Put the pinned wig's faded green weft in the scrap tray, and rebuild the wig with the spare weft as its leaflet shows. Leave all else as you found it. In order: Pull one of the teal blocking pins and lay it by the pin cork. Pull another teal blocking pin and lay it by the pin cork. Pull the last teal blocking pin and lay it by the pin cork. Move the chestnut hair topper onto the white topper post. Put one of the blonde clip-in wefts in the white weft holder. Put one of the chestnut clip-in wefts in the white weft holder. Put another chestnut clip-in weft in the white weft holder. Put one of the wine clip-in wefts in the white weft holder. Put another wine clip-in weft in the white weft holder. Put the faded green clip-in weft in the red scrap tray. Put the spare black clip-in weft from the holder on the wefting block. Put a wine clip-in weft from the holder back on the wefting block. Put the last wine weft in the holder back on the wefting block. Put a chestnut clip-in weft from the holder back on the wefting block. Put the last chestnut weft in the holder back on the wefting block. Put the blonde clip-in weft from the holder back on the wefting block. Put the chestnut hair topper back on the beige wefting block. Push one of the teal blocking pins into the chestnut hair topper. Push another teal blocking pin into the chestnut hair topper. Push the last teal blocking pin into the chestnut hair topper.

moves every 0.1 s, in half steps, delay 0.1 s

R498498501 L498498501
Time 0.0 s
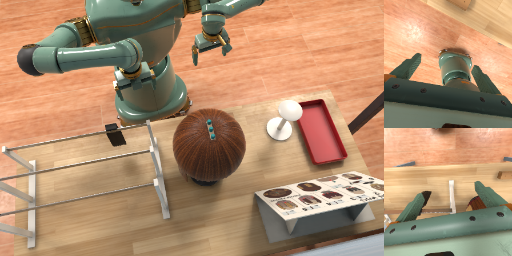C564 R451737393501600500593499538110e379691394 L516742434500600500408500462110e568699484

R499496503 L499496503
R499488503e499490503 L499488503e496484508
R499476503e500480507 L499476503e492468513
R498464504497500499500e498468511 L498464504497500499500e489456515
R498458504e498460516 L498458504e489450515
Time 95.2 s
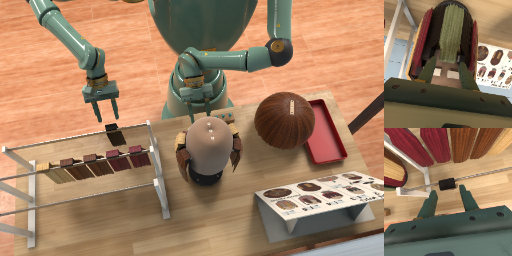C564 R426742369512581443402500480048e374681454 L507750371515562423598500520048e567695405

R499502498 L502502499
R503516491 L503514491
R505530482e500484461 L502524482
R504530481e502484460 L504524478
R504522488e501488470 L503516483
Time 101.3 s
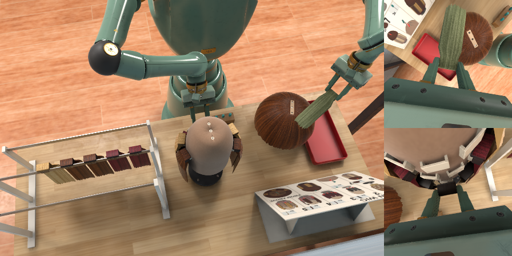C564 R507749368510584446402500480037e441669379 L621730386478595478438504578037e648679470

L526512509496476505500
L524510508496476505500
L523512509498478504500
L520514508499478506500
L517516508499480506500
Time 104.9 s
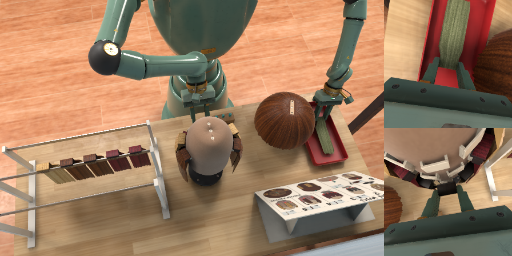C564 R507749368511584446402500480037e441669379 L634795395487587452405476482037e645696473

L498504504503500501514
L498504504503500501511
hold
hold
R500498500
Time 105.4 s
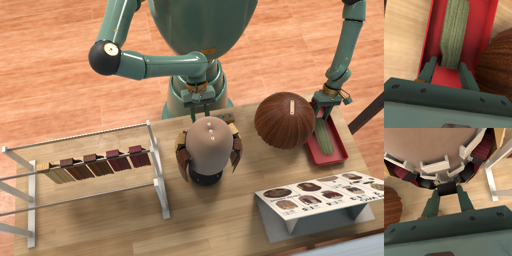C564 R507749368510584446402500480037e441669379 L634796395487587452405476482048e645697473

R503498491
R505498479
R505502479
R502504489
R501504497 L500498500
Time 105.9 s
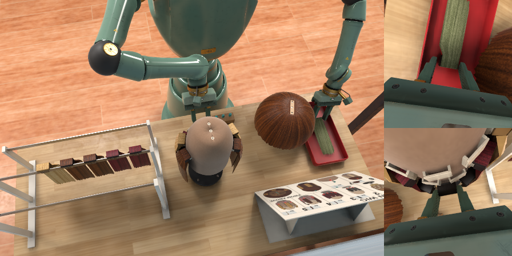C564 R508749365510584446402500481037e441669379 L634796395487587453405476482048e645697473

R500504500
R500510500
R500512500
R500508500
R500502500
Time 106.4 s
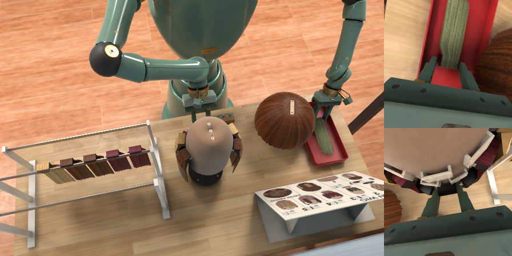C564 R508751365510584446402500480037e441671378 L634796395487587453405476482048e645697473

hold
hold
R500504500
R500508500
R498512501
R498512501
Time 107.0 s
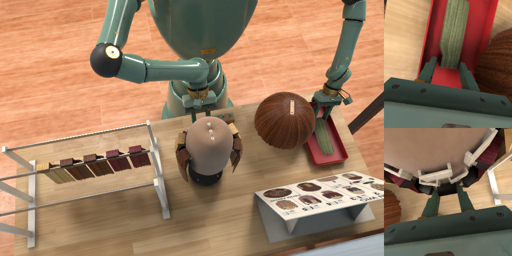C564 R509752365510584446402500480037e441672378 L634796395487587453405476482048e645697473

hold
R500502500500500500514
R500502500503500501511
hold
hold
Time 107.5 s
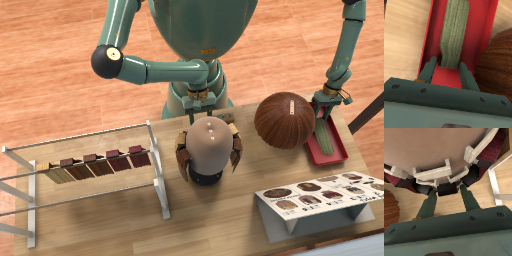C564 R508754364510584447402500481048e441673378 L634796395487587453405476482048e645697473

R499494506
R497474517
R494450531 L500496500
R490428546 L498476501
R486414553e496436508 L498452501500502500500
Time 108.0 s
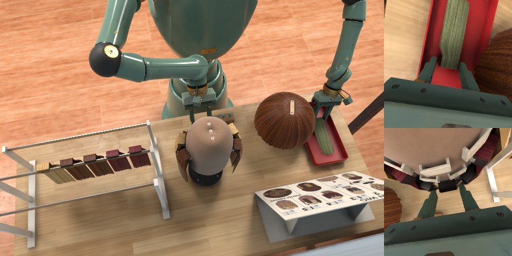C564 R508749368511584447402500480048e440670379 L634796395487587453405476482048e645696473

R481412547501500502500e485430510 L498430501500508500500
R475416534 L497416499499516498500
R463426506504500502500 L494414499497528499500
R451438478 L493416497494536499500
R437452454 L492418498494538499500
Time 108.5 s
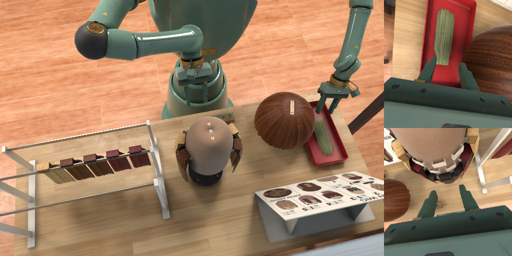C564 R502728377511585448402500480048e434654382 L634778395483587453403477492048e648687479

R429466439 L492422498496538498500
R421478433503500501500 L493430497496536498500
R414488435e405508555 L493440497496532498500
R411496437 L493450497497530499500
R409500438501502502500 L493456497497530499504
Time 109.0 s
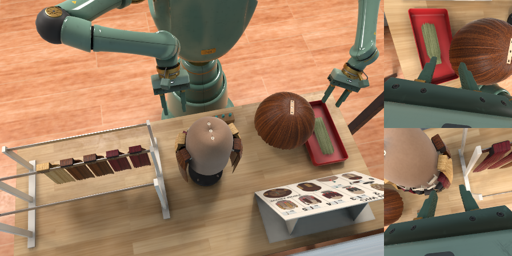C564 R483719362510586450402500480048e408653394 L632760395471585457405480525048e648680484

R408504439 L492464496496532498500
R407502438501500502500 L490466492494532499507
R409508438 L490470492494534499500
R416514441500500500500 L490474492496536498507
R445524458 L491482494496532498500
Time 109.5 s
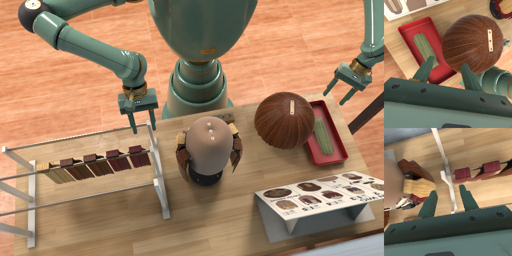C564 R460720346510587451402500480048e392660407 L630750393460584464416483551059e649680482

R476528480 L493486493496524498500
R497520495 L494490495497520499500
Re505496497 L494492495499520498507
R501500502500500500500 L491492494499522498500
L491494494496522498500
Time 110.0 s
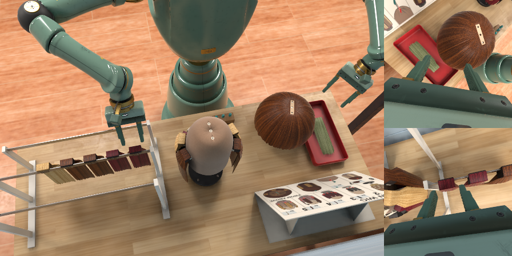C564 R452726340510587451402500480048e390663409 L628746392454584471430486570073e648681478

L494494495496522498500
R500498500 L494494495496522498506
L493496493496524498500
L490498492497524499500
L490498492499524498500
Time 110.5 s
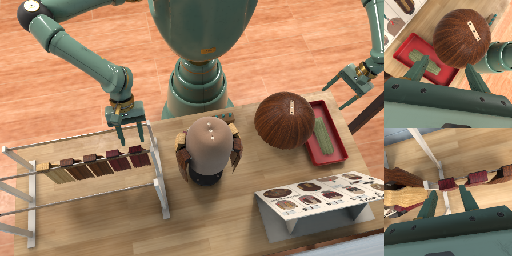C564 R452725340510587451402500480048e390662409 L626745390451584478446489583079e648683473

L490498492498524497507
L490498492496530498500
L488500489494534499507e494506463
L487502487495536496500
L488500486495538496507
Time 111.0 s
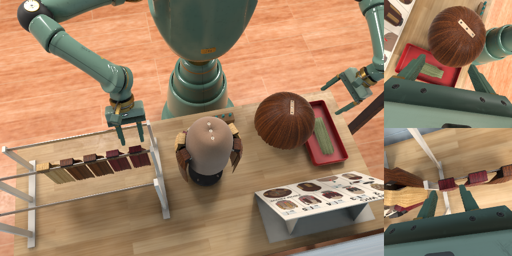C564 R452725340510587451402500480048e390663409 L623745388448584489468493595093e646686465

L489500488495538496500
L488500489495538496506
L488500489495538496500
L488500489496536498504
L492500491496530498500
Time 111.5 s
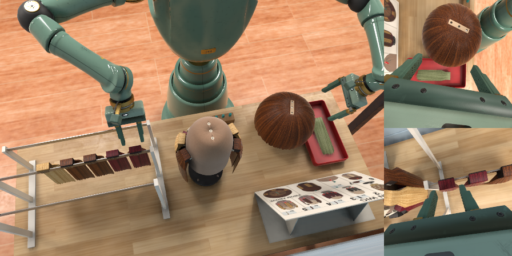C564 R452725340510587451402500480048e390663409 L620745384449586503502498600106e643688455

L494502495496522498500
hold
hold
L500498500500500500500
hold
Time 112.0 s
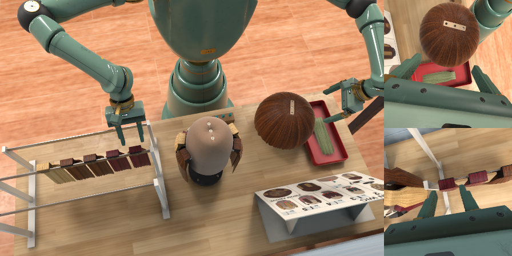C564 R452725340510587451402500480048e390663409 L619746383451587509518500598110e641689450

hold
R504516492
R506532484
R505534482
R503522486
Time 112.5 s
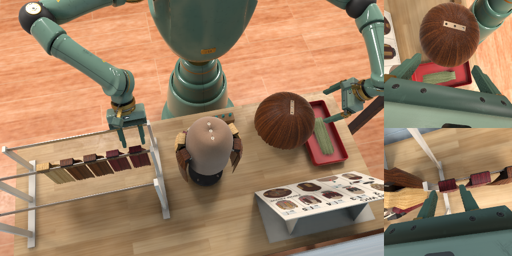C564 R453729339510587451402500480048e391664407 L619745383451587509518500598110e641689450

R501510494
hold
hold
hold
R500500500500500500460
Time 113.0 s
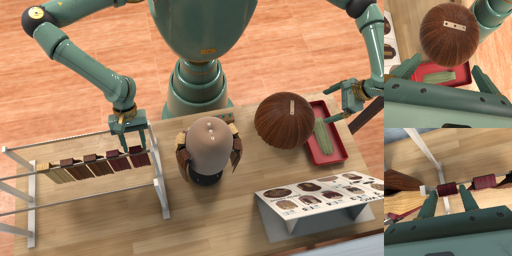C564 R453732337510587451402500480048e393665406 L619746383451587509518500598110e641689450

R500500500500500500460
R501498502500500500463
hold
R500494500503500501500
R498484501
R498476501506500501500e503484498
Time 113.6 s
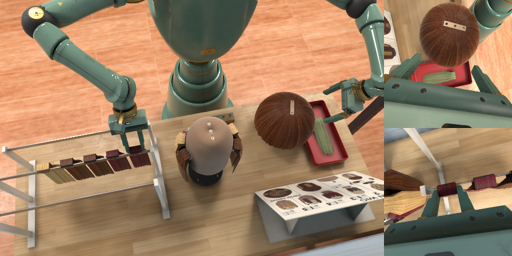C564 R453732337510587452402500480037e393664406 L619746383451587509518500598110e641689450

R499474503507500503500e508480497
R514480520506498501500e506482498
R537488555503496501500
R555496569500494500500
R555504559500490500500
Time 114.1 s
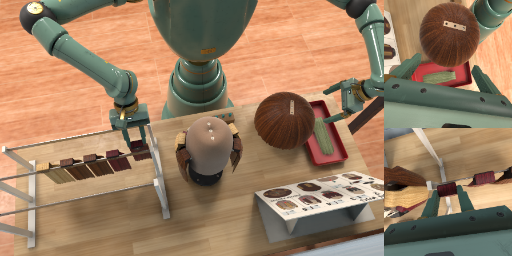C564 R457727341510589456402500479037e393661406 L619746383451587509518500598110e641689450

R550512546502488499500
R547514541502488499500
R558516545500488500500
R577522556500484500500
R592526563500478500500e560498449
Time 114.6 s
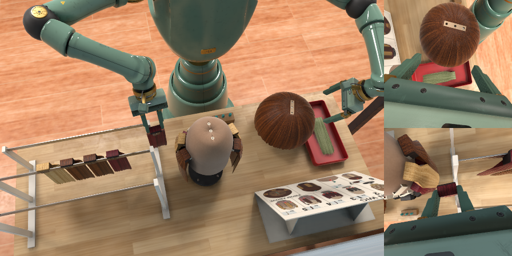C564 R471730354513589457405500470037e398661401 L619745383451587509518500598110e641689450

R597528564502476499500e568498447
R590526555502478499500e574504449
R581522534500484500500e571510454
R564514509499488498500e558508468
R540506487
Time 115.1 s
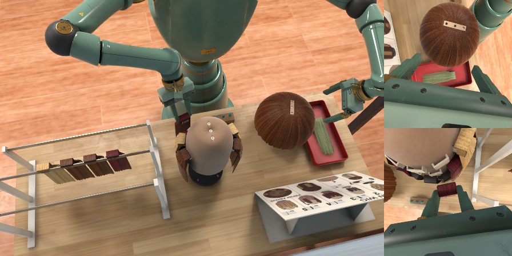C564 R494736368520589460412499453037e416661388 L619746383451587509518500598110e641689450

R518500480
hold
R499498496500500500500
hold
hold
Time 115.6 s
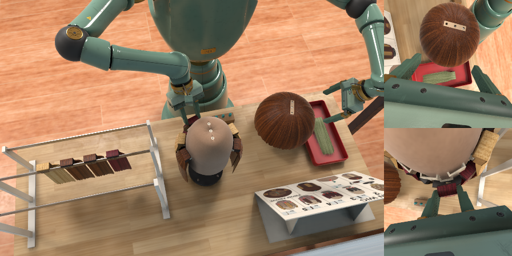C564 R500737365522589461413500451037e420662385 L619746383451587509518500598110e641689450

hold
R506498491
R512500482
R510502483
R505504489
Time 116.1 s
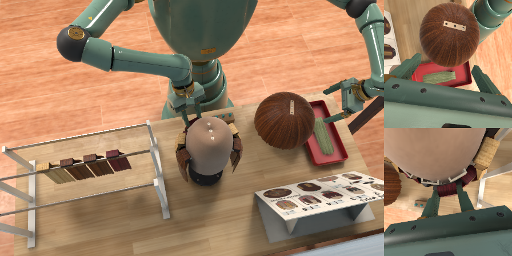C564 R501737363522589461413500451037e421662385 L619746383451587509518500598110e641689450

hold
R500504500
R500508500
R500512500
hold
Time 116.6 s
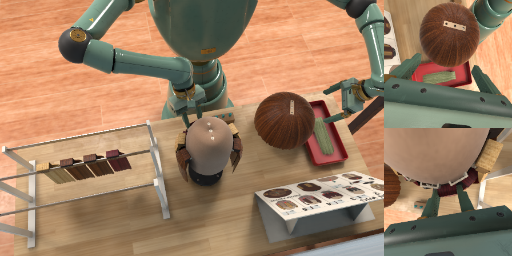C564 R502739362522589461413500451037e422663384 L619746383451587509518500598110e641689450

hold
hold
R498504501
R498510501
R500512500
R500510500
